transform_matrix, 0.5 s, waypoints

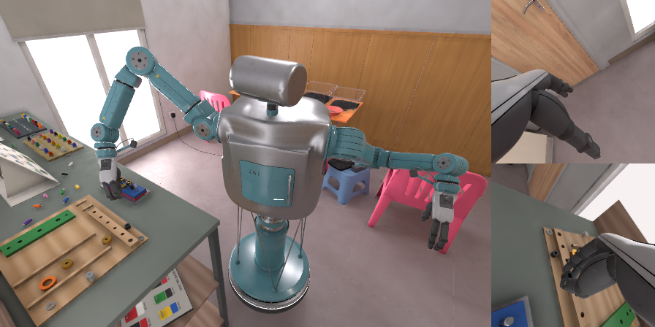R 355 -500 99, 2 0 -100, 88 48 1, 10, tips 16 33 124, 24 58 126, 6 57 125. L 145 540 49, 0 0 -100, -100 0 0, 96, tips 15 12 123, 21 -106 124, 4 -106 125. Base. Camera 832 165 676, -78 -28 -56, -33 94 -1
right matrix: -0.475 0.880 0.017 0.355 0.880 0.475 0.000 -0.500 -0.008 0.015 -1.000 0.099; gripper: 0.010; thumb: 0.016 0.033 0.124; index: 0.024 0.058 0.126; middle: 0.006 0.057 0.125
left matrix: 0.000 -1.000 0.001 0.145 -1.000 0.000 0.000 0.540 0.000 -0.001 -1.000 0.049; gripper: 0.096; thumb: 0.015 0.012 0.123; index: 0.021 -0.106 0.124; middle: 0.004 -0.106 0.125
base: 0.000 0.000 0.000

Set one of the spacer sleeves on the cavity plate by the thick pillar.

right matrix: -0.483 0.876 0.012 0.270 0.876 0.483 0.010 -0.507 0.003 0.015 -1.000 0.102; gripper: 0.000; thumb: 0.017 0.045 0.121; index: 0.023 0.052 0.124; middle: 0.006 0.052 0.123
left matrix: 0.000 -1.000 0.000 0.145 -1.000 0.000 0.000 0.540 0.000 0.000 -1.000 0.050
